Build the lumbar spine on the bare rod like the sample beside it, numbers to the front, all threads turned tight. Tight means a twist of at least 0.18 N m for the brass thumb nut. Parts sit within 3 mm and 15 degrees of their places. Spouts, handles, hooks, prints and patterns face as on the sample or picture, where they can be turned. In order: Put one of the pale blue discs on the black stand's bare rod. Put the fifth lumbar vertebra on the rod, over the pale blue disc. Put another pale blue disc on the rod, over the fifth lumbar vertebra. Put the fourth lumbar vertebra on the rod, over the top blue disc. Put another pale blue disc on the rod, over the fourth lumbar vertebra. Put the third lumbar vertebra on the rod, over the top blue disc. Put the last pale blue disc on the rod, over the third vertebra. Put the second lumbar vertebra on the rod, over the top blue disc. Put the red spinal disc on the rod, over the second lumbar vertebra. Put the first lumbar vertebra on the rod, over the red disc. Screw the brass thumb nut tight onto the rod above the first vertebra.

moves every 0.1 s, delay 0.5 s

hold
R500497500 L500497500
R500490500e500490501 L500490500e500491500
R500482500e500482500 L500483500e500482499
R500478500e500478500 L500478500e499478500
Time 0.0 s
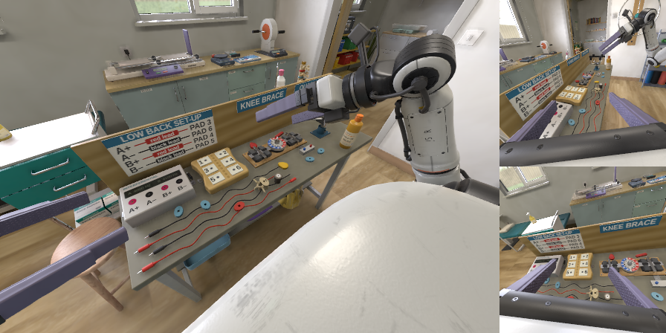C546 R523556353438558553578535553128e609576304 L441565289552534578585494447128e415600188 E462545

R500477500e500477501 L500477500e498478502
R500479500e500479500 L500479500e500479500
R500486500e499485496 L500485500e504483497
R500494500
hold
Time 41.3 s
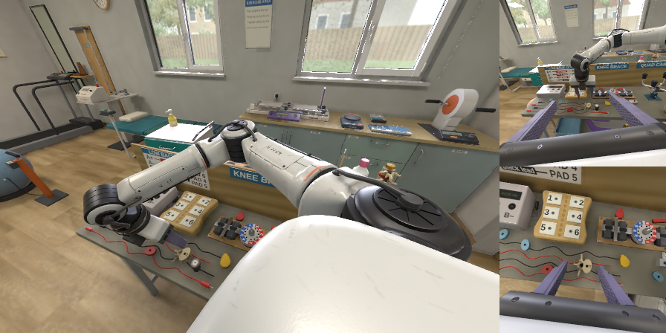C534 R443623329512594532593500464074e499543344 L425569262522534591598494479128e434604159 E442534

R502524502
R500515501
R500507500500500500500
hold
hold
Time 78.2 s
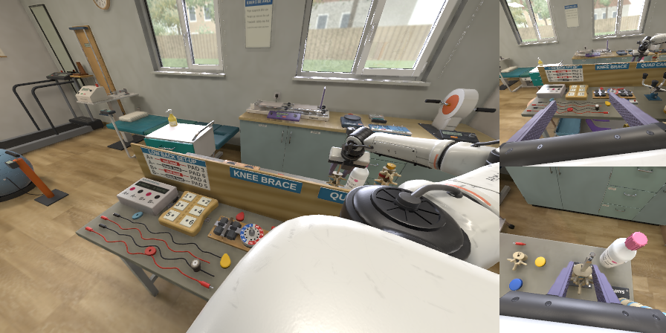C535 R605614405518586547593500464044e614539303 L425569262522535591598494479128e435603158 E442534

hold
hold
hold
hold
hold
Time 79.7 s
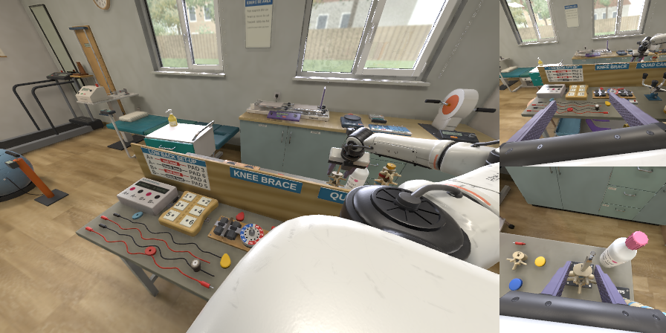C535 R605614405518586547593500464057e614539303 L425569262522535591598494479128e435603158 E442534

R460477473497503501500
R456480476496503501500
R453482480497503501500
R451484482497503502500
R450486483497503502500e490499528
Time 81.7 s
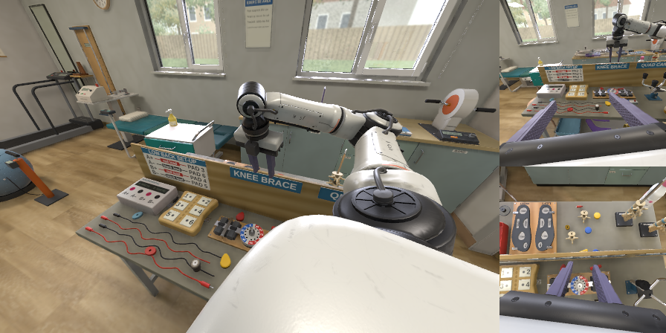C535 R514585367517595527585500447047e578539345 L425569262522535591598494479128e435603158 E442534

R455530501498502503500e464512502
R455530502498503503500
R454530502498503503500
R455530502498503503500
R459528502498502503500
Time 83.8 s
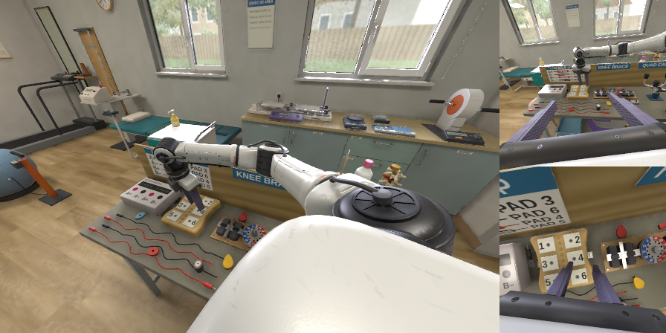C534 R452623367511599513577501436047e519561350 L425569262522534591598494479128e434604159 E442534

B548501527
B538501521
B525501514
R502498499 B510500507
hold
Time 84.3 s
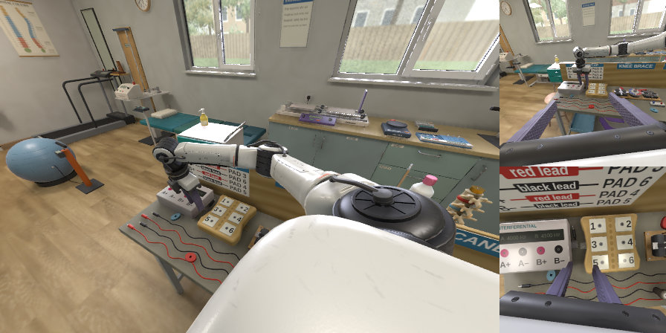C535 R452624367511598513576500436047e520561349 L425569262522535591598494479128e435603158 E442534

hold
hold
hold
hold
hold
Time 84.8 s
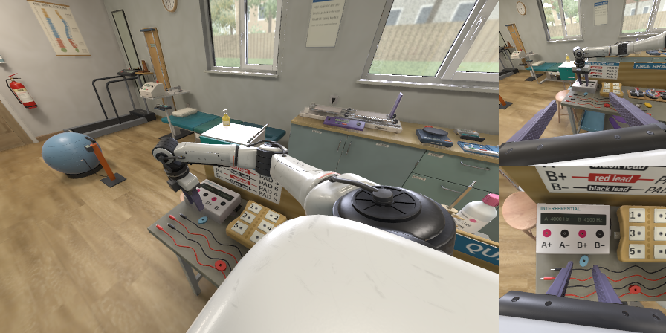C535 R453624367512598513576500436047e520561349 L425569261522535591598494479128e435603158 E442534

R501506501
R501513501
R502522502500501500500
R503528502
R502529502
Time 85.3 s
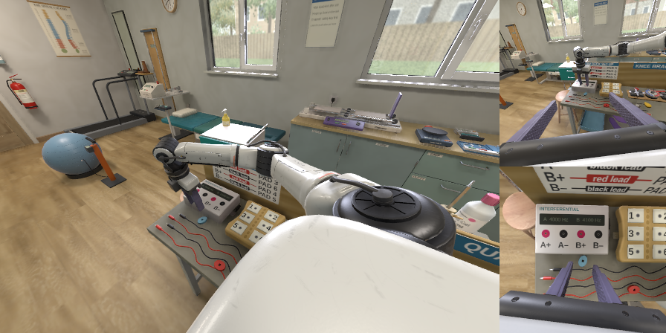C535 R453623367511598513577500436047e520561350 L425569261522534591598494479128e435603158 E442534

R500526501
R499519500
R500512500
R500506500
hold
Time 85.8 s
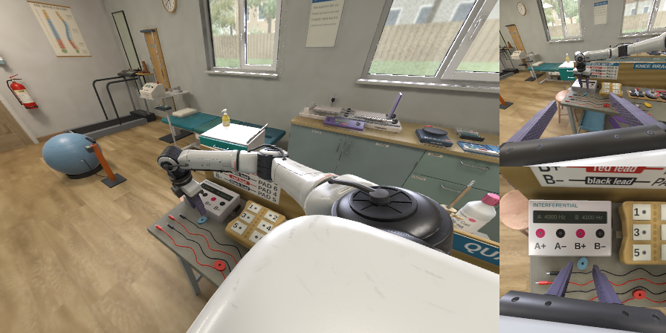C534 R454632368511598513576500435047e520564349 L425569261522535591598494479128e435603158 E442534

hold
hold
R501505500
R501511500
R501513500
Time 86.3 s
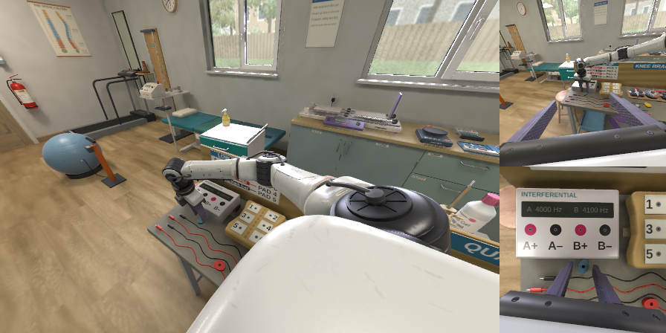C535 R454642368511598513576500435047e520567347 L425569261522535591598494479128e435603158 E442534

R500510500
R499506500
hold
hold
R501500500500500500475
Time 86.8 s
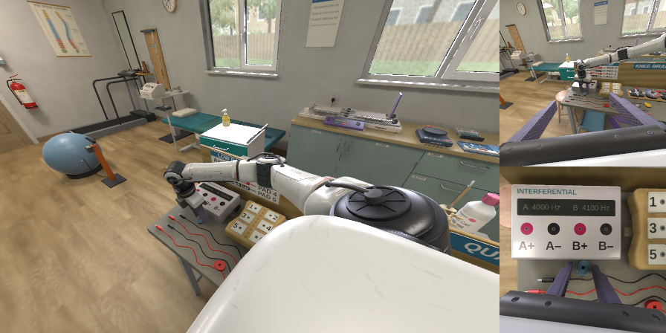C534 R454645368511598513576500435047e520568347 L425569261522535591598494479128e435603158 E442534

hold
R500500500
hold
hold
hold
hold
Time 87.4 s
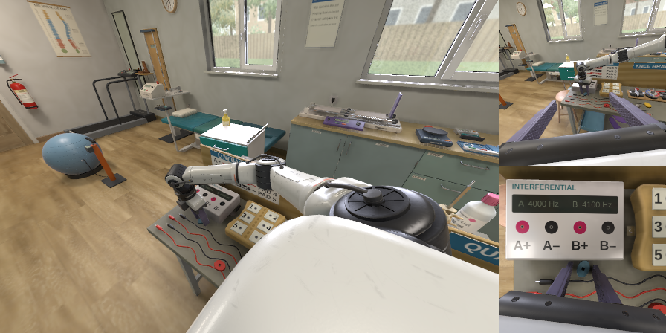C534 R454647368511598513576500435047e519569346 L425569261522534591598494479128e435603158 E442534

hold
R500492500500500500504
R500483500
R500475500
R500469500
R500463500
R501459501
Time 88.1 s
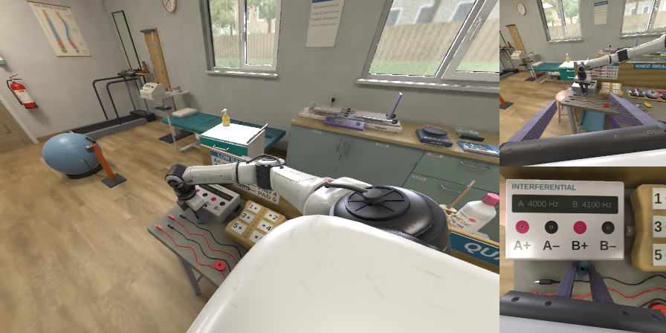C534 R454647368511598513576500435029e519569346 L425569261522534591598494479128e435603158 E442534

R507455502500502499500
R515453505500503499500
R526456509499505500500
R536462512499507500500
R540465514500507500500e535479508
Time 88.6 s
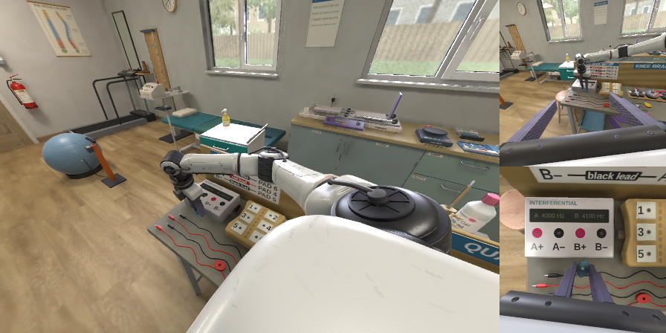C535 R454632368511599513576500435029e521564349 L425569261522534591598494479128e435603158 E442534

R542467514500507499500e536476506
R543468514500508499500e533475504
R543469515499509499500e532480501
R543471515499509500500
R544473516500508500500
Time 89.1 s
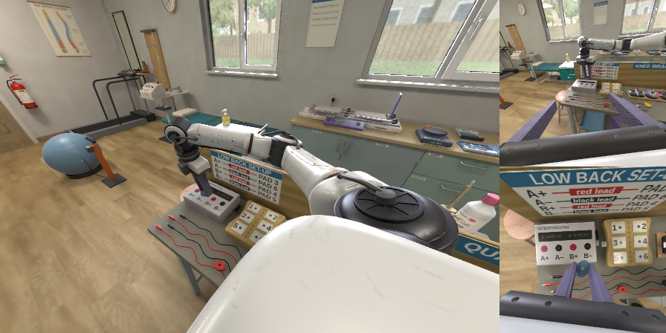C534 R465608372512599512571500429029e530555353 L425569261522534591598494479128e435603158 E442534

R547475517500508499500
R548479518500509499500
R549486519500509499500e531490491 Le500501500
R550493519500509499500
R550503518500509500500
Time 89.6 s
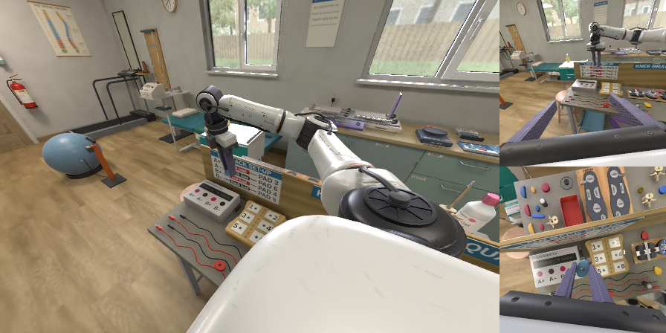C535 R489591380513599510559500419029e550543355 L425569261522534591598494479128e435603158 E442534

R549513516500509500500
R546524511501509500500
R542533507501509499500
R538538503500509499500
R535541500500509500500
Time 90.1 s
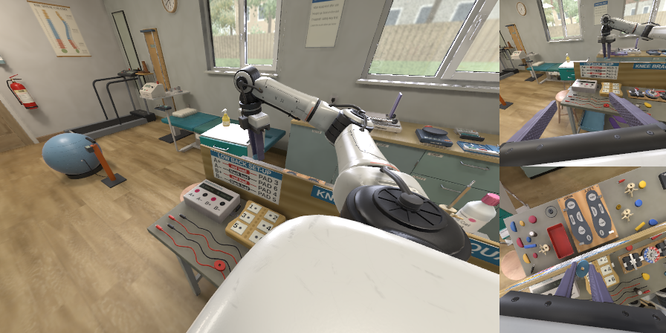C534 R516581390515599507545500411029e568539350 L425569261522534591598494479128e435604158 E442534

R531539499500508501500
R526534498500507500500
R518524499500505500500
R510515499
R505507499501501500500
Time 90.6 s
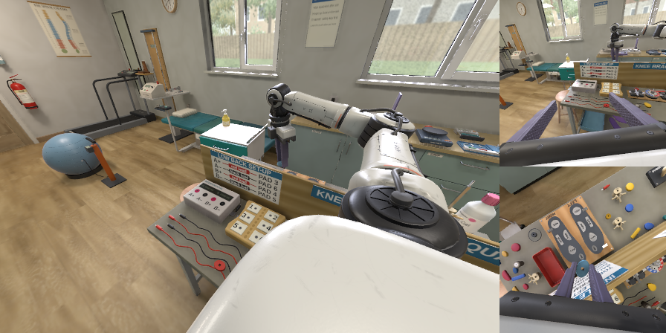C534 R541595395517598505528500404029e584538342 L425569261522534591598494479128e435603158 E442534

hold
hold
hold
hold
B499500499
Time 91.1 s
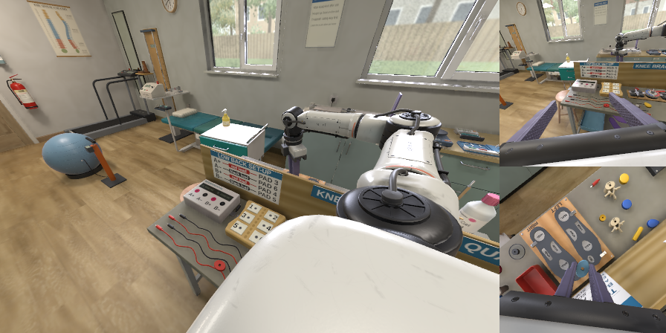C535 R553612394517599503517500402029e591536336 L425569261522534591598494479128e435603158 E442534

B492500495
B479500488
B465501480
R503499499 B454501473
B447501467
R501500500 B443502465
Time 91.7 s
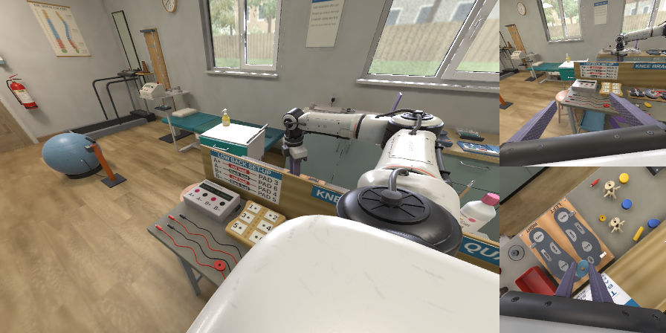C535 R554612394517598503517500401029e591536336 L425569261522535591598494479128e435603158 E442534

B442502465
L500500500 B446502468
B454501472
B465501478
R498500500499500499500 B478501486
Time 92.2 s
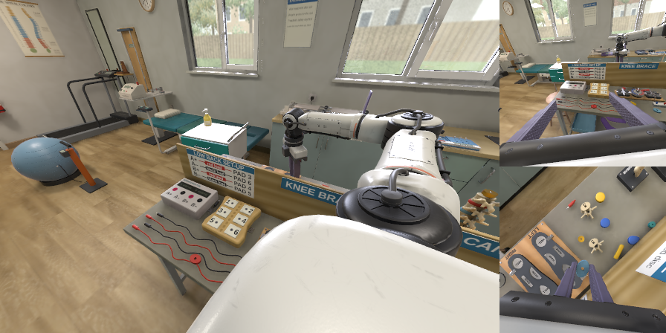C535 R554612394517598503517500401029e592536336 L425569261522534591598494479128e435603158 E442534

R497500500 L498501500 B492500494
R497500501 L498501500
hold
hold
hold
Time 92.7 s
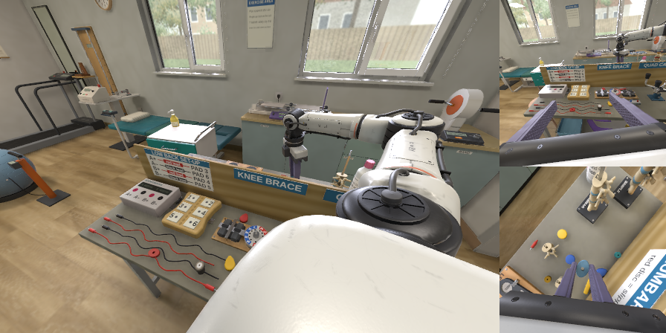C534 R554612394516599504517501401029e591536336 L425569262522534591598494479128e434604159 E442534

hold
hold
R505494501500501500500
R512487503500502500500
R522478506500504500500
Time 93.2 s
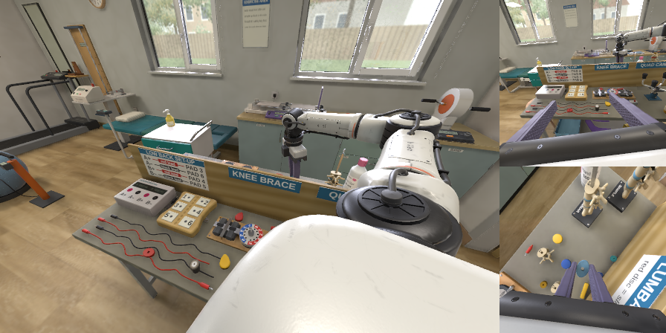C535 R553612394518598503517500401029e591536336 L425569262522534591598494479128e435603158 E442534

R531469508500506500500
R536464509500507500500
R537462510500508499500
R537461510500508499500
R538462510500507499500
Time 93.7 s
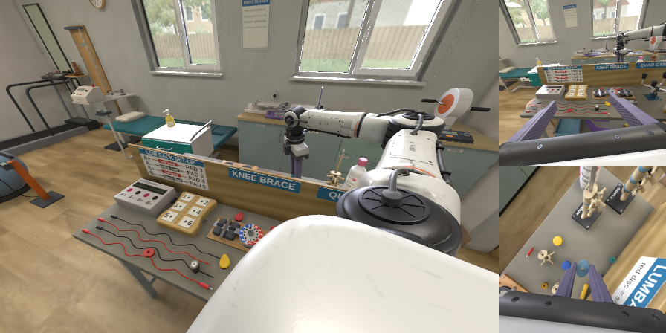C534 R556609395517598503516500401029e592536336 L425569262522534591598494479128e435603158 E442534

R539463510500507499500
R538465510500508499500e492489506
R535473509501507499500e494484503
R530483508501505499500e494486503
R518497506501503499500e497490501
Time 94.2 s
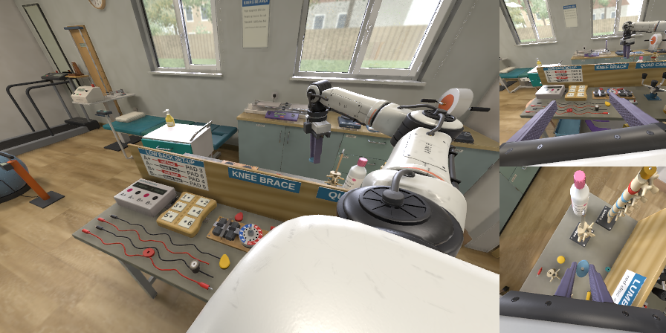C535 R575589400517599500502500400029e595534333 L425569262522534591598494479128e435603158 E442534

R506509503e502492496
R501508500e503493497
Re501496499
hold
hold
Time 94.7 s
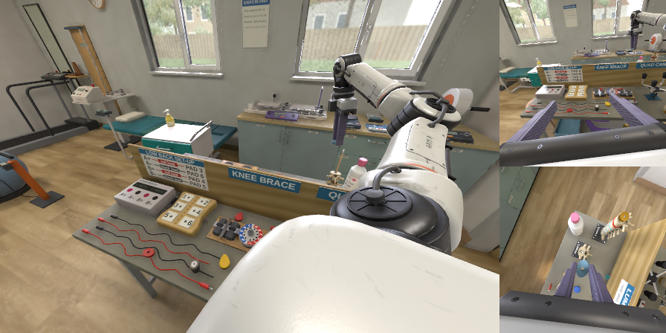C534 R595573405517599498489500401029e591529335 L425569262522534591598494479128e435604158 E442534

hold
hold
hold
R499501501
R498501501
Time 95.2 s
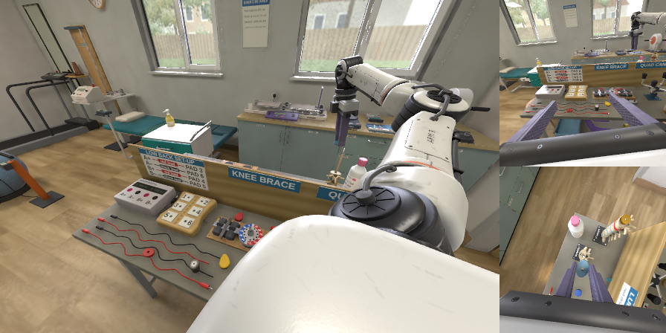C534 R596575405518598498488500401029e592526334 L425569262522534591598494479128e434603159 E442534

hold
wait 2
R505500500500501500500
R509501499
R511502498
R512503498500501500500
